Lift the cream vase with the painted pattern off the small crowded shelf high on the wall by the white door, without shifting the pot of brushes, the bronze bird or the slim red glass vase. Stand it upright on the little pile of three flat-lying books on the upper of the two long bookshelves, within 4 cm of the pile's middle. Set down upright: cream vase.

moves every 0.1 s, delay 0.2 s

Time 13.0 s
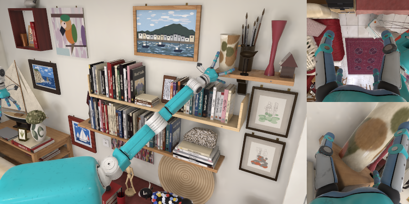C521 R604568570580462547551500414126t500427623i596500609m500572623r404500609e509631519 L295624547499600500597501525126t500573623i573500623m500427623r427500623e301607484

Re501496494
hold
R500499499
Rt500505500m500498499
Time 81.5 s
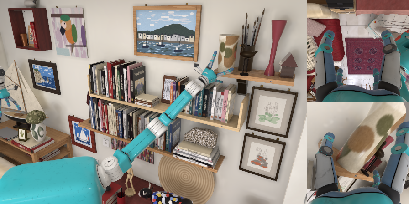C521 R598565559574456552558503419126t500427623i596500608m500573623r404500608e511643526 L295624547499600500597501525126t500573623i573500623m500427623r427500623e301608485

R513498507
R509499505
R506499503
R503499502
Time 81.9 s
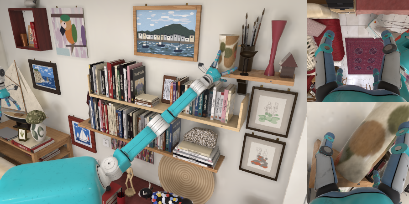C521 R604564563574456552558503419126t500427623i596500608m500573623r404500608e512634517 L295624547499600500597501525126t500573623i573500623m500427623r427500623e301608485

hold
hold
Rt500504500m500495500
Rt500505500
Rt500505500
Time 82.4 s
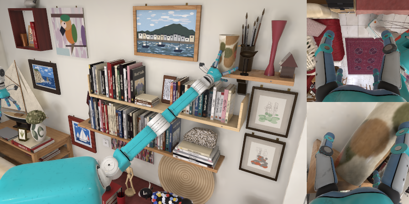C521 R605565564574456551558503419126t500428623i596500608m500573623r404500608e512630513 L295624547499600500597501525126t500573623i573500623m500427623r427500623e301608485

Rt500504500m500497500
Rt500503500m500496500
Rt500503500
Rm500497499
Rt500503500m500497500
Rm500496500
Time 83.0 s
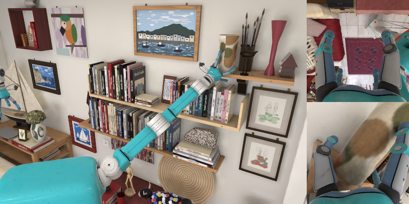C521 R605565564574456552558503419113t500437624i596500608m500563623r404500608e512630513 L295624547499600500597501525126t500573623i573500623m500427623r427500623e301608485

Rt500503500m500496500
Rt500503500m500496500
Rm500496500
Rt500502500m500496500
Rt500503500m500496500
Rm500496500
Rt500503500m500496500
Rt500503500m500496500
Rt500503500m500496500
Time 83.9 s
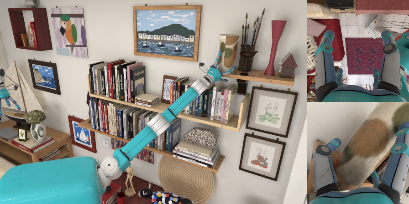C521 R605565564574456552558503419097t500444624i596500608m500554623r404500608e512630513 L295624547499600500597501525126t500573623i573500623m500427623r427500623e301608485

Rt500503500m500496500
Rt500503500m500495500
Rt500503500m500501500
Rt500503500m500501500
Rt500503500
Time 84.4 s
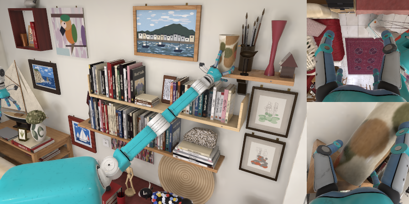C521 R605565564574456552558503419089t500448624i596500608m500550623r404500608e512630513 L295624547499600500597501525126t500573623i573500623m500427623r427500623e301608485

Rt500503500
Rt500503500
hold
hold
Rt500502500
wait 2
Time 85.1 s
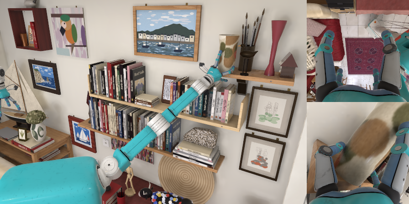C521 R605565564574456552558503419084t500454624i596500608m500551623r404500608e512630513 L295624547499600500597501525126t500573623i573500623m500427623r427500623e301608485

Rt500506499i499500501m500488499r501500501
Rt500522495i497500503m500465493r504500503
Rt500536488i495500504m500448480r505500504
Rt500539485i495500504m500445475r505500504
Rt500541483i495500504m500444473r505500504
Ri495500504m500444472r505500504
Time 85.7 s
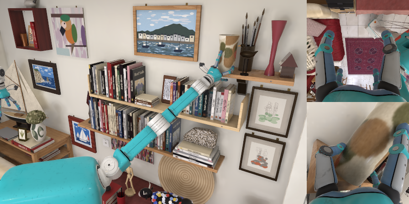C521 R605565564574456552559503419078t500456623i593500611m500548623r407500611e512630513 L295624547499600500597501525126t500573623i573500623m500427623r427500623e301608485

Rr506500504
Ri495500504r506500504
Rr506500504
Rr506500503
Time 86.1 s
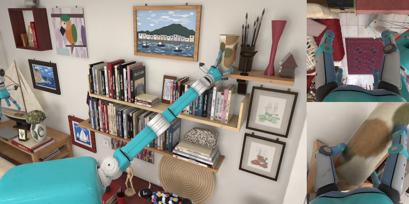C521 R605565564574456552559503419078t500457623i592500612m500548623r413500616e512630513 L295624547499600500597501525126t500573623i573500623m500427623r427500623e301608485

Rr506500503
Ri495500504r506500503
hold
hold
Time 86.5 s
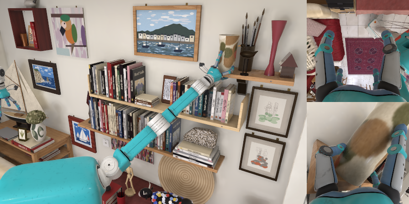C521 R605565564574456551559503419078t500457623i592500612m500548623r421500620e512630513 L295624547499600500597501525126t500573623i573500623m500427623r427500623e301608485

R501498498i493500505r502500501
Re501499499
hold
hold
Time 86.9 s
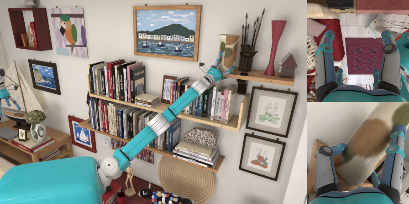C521 R605565564574456551559503419078t500457623i591500613m500548623r424500621e512630512 L295624547499600500597501525126t500573623i573500623m500427623r427500623e301608485

hold
Ri507500494r488500493
Ri510500490r482500488
Ri512500488r482500488
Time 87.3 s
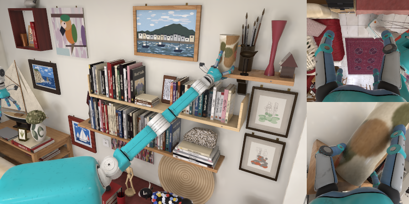C521 R605565564574456552559503419078t500457623i591500613m500548623r424500622e513630512 L295624547499600500597501525126t500573623i573500623m500427623r427500623e301607484

Ri504500496r488500491
Ri499500501
Ri496500504
Ri496500504
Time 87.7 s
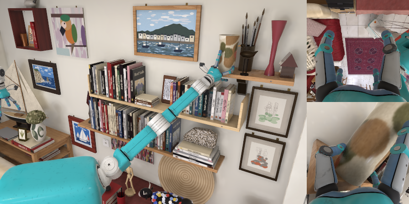C521 R605565564574456552558503419078t500457623i600500605m500548623r405500609e513630512 L295624547499600500597501525126t500573623i573500623m500427623r427500623e301607484

hold
hold
R498498499
R495497500
R492497501
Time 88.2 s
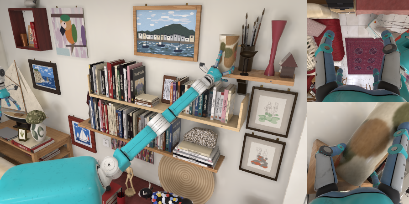C521 R605565564574456552558503419078t500457623i596500609m500548623r403500608e513630512 L295624547499600500597501525126t500573623i573500623m500427623r427500623e301607484

R488497503
R483497504
R481497504
R483497503
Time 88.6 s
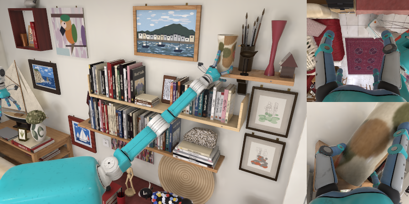C521 R602565565574457552559503419078t500457623i596500609m500548623r403500608e512635519 L295624547499600500597501525126t500573623i573500623m500427623r427500623e301607484

R486497502
R490498501
R492498500
hold
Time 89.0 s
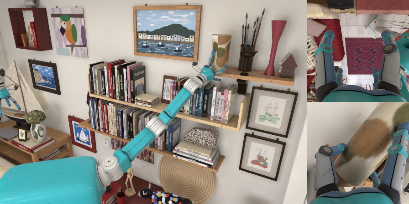C521 R595564567574456552559503419078t500457623i596500609m500548623r403500608e510641526 L295624547499600500597501525126t500573623i573500623m500427623r427500623e301607484

hold
hold
Rt500537486m500446476
Rt500523495i501500498m500458489r498500498
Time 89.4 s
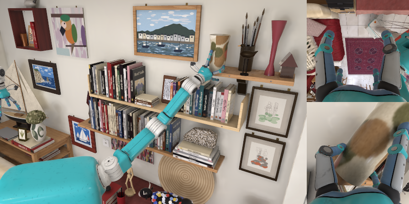C521 R593564568574456552559503419078t500457623i596500609m500548623r403500608e509643528 L295624547499600500597501525126t500573623i573500623m500427623r427500623e301607484

Rt500498504i505500496m500492504r495500496
Rt500463496i508500492m500537494r493500493
Rt500444479i509500490m500554478r493500492
Rt500451475m500548477
Rt500474480m500526481r498500498
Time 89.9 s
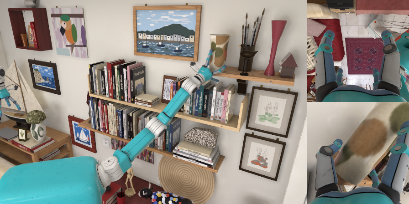C521 R593564568574456552559503419118t500434624i600500604m500565625r398500602e509643528 L295624547499600500597501525126t500573623i573500623m500427623r427500623e301607484

Rt500491490m500512488
Rm500506493
hold
Re504503497
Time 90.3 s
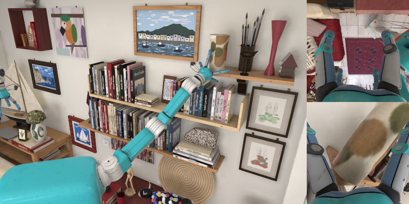C521 R593564568574456552559503419126t500396600i603500602m500603602r396500601e509643528 L295624547499600500597501525126t500573623i573500623m500427623r427500623e301607484

R500498499e509506492
Re512507489
Re512506489
Re511505488
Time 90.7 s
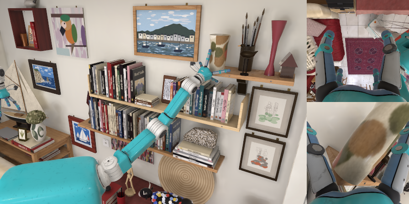C521 R593564568574456552558503419126t500397601i603500602m500603601r396500600e511644527 L295624547499600500597501525126t500573623i573500623m500427623r427500623e301608484

R499498499e511504487
Re511503486
Re510502486
Re508501486
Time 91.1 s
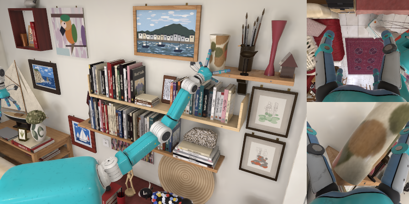C521 R593564568574456552559503419126t500397601i603500602m500603601r396500600e516646521 L295624547499600500597501525126t500573623i573500623m500427623r427500623e301608484

Re507499486
Re506499487
R500498499e506498487
Re505497487
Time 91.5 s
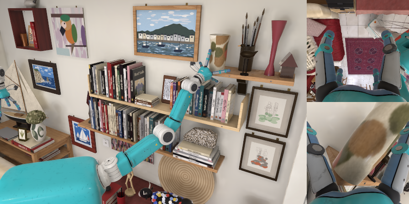C521 R593564568574456552559503419126t500397601i603500601m500604601r396500600e519646516 L295624547499600500597501525126t500573623i573500623m500427623r427500623e301608484

Re504497488
R500499499e503497490
Re503497491
hold
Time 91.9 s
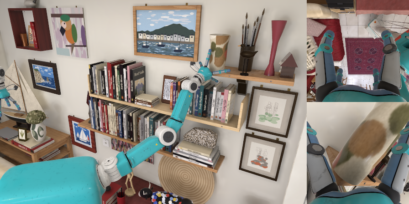C521 R593564568574456552559503419126t500397601i603500601m500604601r396500600e521645510 L295624547499600500597501525126t500573623i573500623m500427623r427500623e301608484

Re502497493
R500499499500501500500
Re502497493
hold
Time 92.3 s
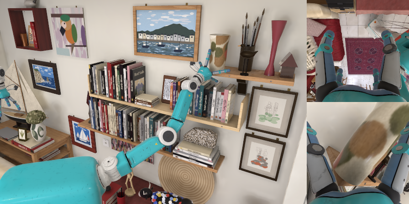C521 R593564568574456552559503419126t500397601i603500601m500604601r396500600e522643507 L295624547499600500597501525126t500573623i573500623m500427623r427500623e301608484

Re501497494
hold
R499498498501499500500t500501502i496500504m500496505r505500505
R494498497502499501500t500510508i490500509m500489510r511500510
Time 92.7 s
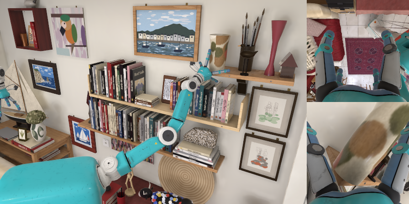C521 R593564568574456551558503419126t500397601i603500601m500604600r396500600e523642505 L295624547499600500597501525126t500573623i573500623m500427623r427500623e301608484

R489498493504498503500i491500508m500490509r510500508
R485497490507496506500t500503503i502500499m500500501r499500499
R483495489509494509500t500506505i490500507m500488508r510500507
R485494491511493510500t500501500i505500495m500505495r495500495
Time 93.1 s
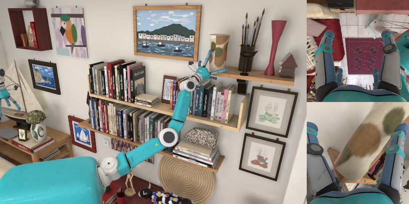C521 R590564566574457551560509421126t500405608i592500612m500593612r408500612e524643503 L295624547499600500597501525126t500573623i573500623m500427623r427500623e301608485

R488494493512493511500t500500499i501500498m500502498r499500498
R492494495512495512500t500499498i505500494m500506494r495500494
R494494496512497512500t500501500i503500496m500503496e497493503
R495494497512499512500i503500496m500503496r493500494
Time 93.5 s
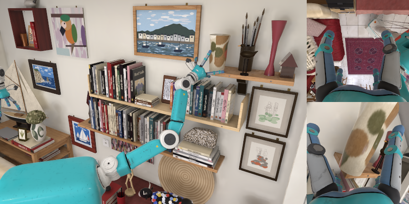C521 R584562563576460552564531430126t500406609i590500614m500590614r410500614e525644500 L295624547499600500597501525126t500573623i573500623m500427623r427500623e301608485

R495493497512499513500i503500496m500503496r498500498
R497493499511499513500i506500494m500506494
R501492500510499513500t500513508i496500503m500496503r521500513
R509492504507499512500t500499500i511500489m500512489r501500500
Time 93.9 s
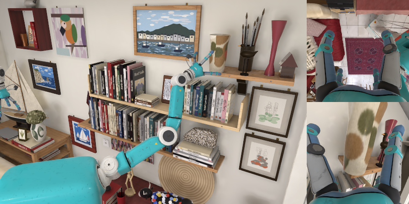C521 R582560562581466547558554439126t500407609i590500614m500590614r405500610e523641503 L295624546499600500597501525126t500573623i573500623m500427623r427500623e301607484

R515493507504499510500t500497498i503500496m500503496
R517496508502499506500i503500496r492500494
R516498508i500500498
R515499507
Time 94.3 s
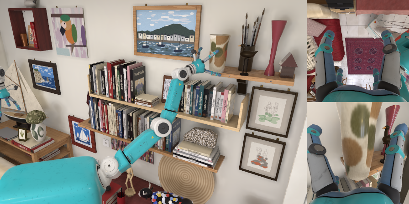C521 R586558564585476546549568446126t500408610i592500612m500594610r410500612e515632510 L295624547499600500597501525126t500573623i573500623m500427623r427500623e301607484

R511499505i502500497
R507499503
R504499501
hold
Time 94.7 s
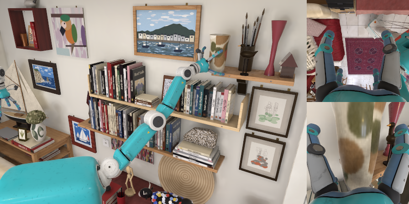C521 R592558567585476546548569446126t500408610i592500610m500593610r408500610e507624512 L295624547499600500597501525126t500573623i573500623m500427623r427500623e301607484

hold
hold
hold
Rt500505504i495500503m500495504r505500504
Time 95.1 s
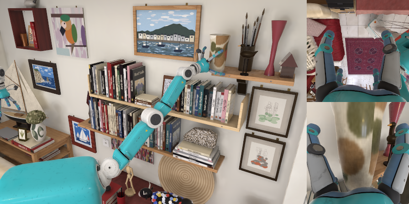C521 R592558567585476546548569446126t500408610i593500610m500593610r408500610e504620512 L295624547499600500597501525126t500573623i573500623m500427623r427500623e301608484

Rt500511509i488500508m500488508r512500508
Rt500511509i488500508
Rt500512508i488500508m500490506r510500506
Rt500513506i488500507m500488507r512500507
Rt500512504i488500505m500489505r511500505
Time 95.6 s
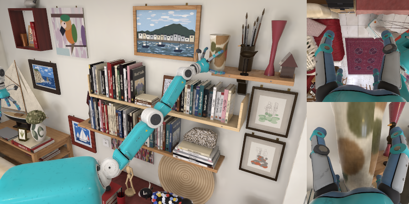C521 R592558567585476546548569446126t500417617i584500616m500584616r416500616e504620512 L295624547499600500597501525126t500573623i573500623m500427623r427500623e301608484

Rt500508502i488500503m500489504r511500504
Rm500490501r510500501
Rt500502500i494500500r506500500
Rt500503500i500500501m500496500r504500500
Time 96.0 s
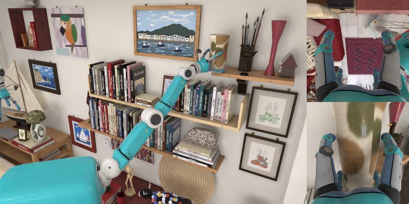C521 R592558567585476546548569446126t500431623i570500623m500571623r429500623e504620512 L295624547499600500597501525126t500573623i573500623m500427623r427500623e301608484

Rt500505502i486500503m500487503r514500503
Rt500519504i459500501m500461501r539500501
Rt500534503i439500492m500441492r558500492
Ri444500492m500445492r556500492
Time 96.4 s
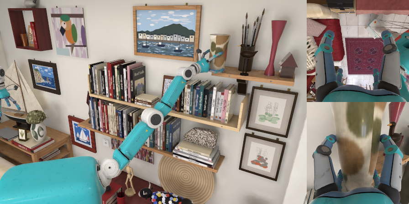C521 R592558567585476546548569446118t500433624i566500623m500565623r435500623e504620512 L295624547499600500597501525126t500573623i573500623m500427623r427500623e301608484

Rt500530502i449500494m500450494r552500494
Rt500526503i453500496m500453496r548500496
Rt500523503i456500498m500457498r545500498
Rt500520503i460499499m500461499r541499499
Rt500516503i466499501m500466501r535499501
Rt500532502i446499493m500447493r555499493
Rt500539500i438499488m500439487r563499487
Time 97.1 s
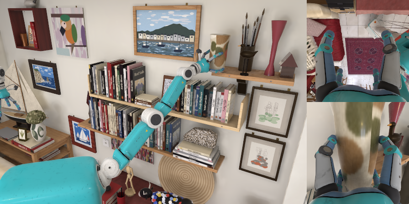C521 R592558567585476546549569446116t500434625i564500624m500563624r436500624e504620512 L295624547499600500597501525126t500573623i573500623m500427623r427500623e301608484

Rt500540500i437499487m500438486r564499486
Ri437499487m500437486r564499486
Ri437499486r564499485
Ri437499486r564499485
Ri437499486r564499485
Ri437499486r564499485
Ri437498486r564498485
R499498499i437498486m499438486r564498485
R498496498i437498486m499438486r564498485e493492498
R497494497i437498486m499437486r564498485e492491497
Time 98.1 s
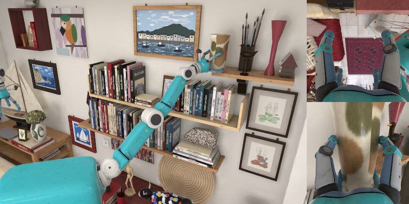C521 R592558567585475546549569446114t500435625i563500624m500562624r437500624e504620512 L295624547499600500597501525126t500573623i573500623m500427623r427500623e301608484

R495493496i437498486m499437486r564498485e496495498
R495493496i437498486m499437486r564498485e503502499
Ri437498486m499437486r564498485e507507500
R499497498t500539500i437498486m499437486r564498485
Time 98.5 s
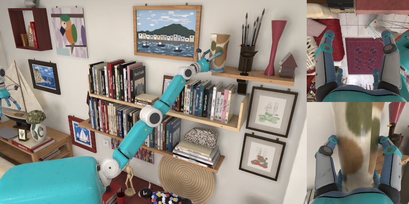C521 R592557567586476546548569446114t500435625i563500624m500562624r437500624e502618511 L295624547499600500597501525126t500573623i573500623m500427623r427500623e301607484

Ri437498486m499437486r564498485
R498496499500500499500i437498486m499437486r564498485
Ri437497486m499437486r564497485
Ri438497486m499437486r564497485
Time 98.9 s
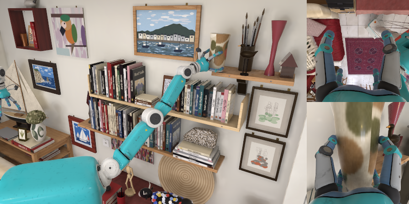C521 R592557567586477546548569446114t500435625i563500624m500562624r437500624e504620511 L295624547499600500597501525126t500573623i573500623m500427623r427500623e301607484

R498496496i438497486m499437486r564497485
R495495493501500499500i438497486m499437486r564497485
R490495489i438497487m499437486r564497485
R487495486501500499500i438497487m498437486r564497485
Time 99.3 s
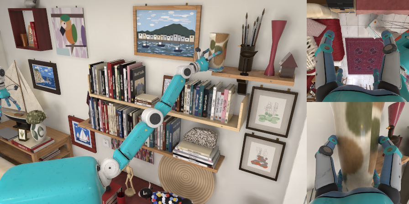C521 R591556566585476546549568446114t500435625i563500624m500562624r437500624e505620511 L295624547499600500597501525126t500573623i573500623m500427623r427500623e301607484

R482494484501500498500i438497487m498437486r564497485
R477493483501500498500i438497487m498437486r564497485
R471494485501500498500i438497487m498437486r565497485
R465495487i438496487m498437486r565497485
